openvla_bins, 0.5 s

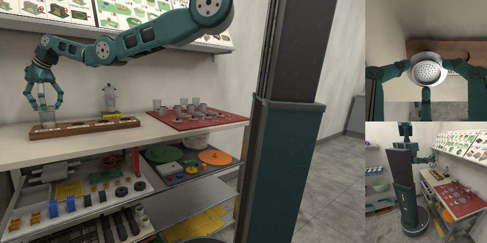R -560 -66 719, -3 97 26, 100 2 3, 66, tips 0 -41 153, 36 21 152, -36 21 152. Base. Camera 266, 3 -96 -26

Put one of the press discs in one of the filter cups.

144 101 128 128 134 130 74 128 138 128 119 123 128 137 123 128 128 128 128
